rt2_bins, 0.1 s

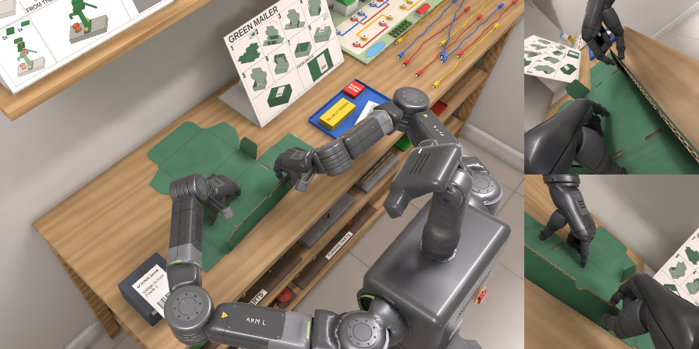R 478 -71 874, 8 0 -100, 99 6 8, 1, tips 16 37 124, 16 61 124, 7 45 64, -10 42 57, -22 42 52. L 560 82 832, 2 -2 -100, -10 99 -2, 73, tips 14 15 122, 15 -103 124, 6 -44 73, -10 -40 65, -21 -39 59. Base. Camera -10 593 2018, 39 -45 -81, -74 -67 2

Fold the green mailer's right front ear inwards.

0 130 126 128 128 129 128 255 128 128 128 128 128 128 128 128 128 128 128 128 127 128 127 128 128 128 128 128 128 101 128 128 128 128 128 128 128 128 128 128 128 128 128 128 128 128 128 128
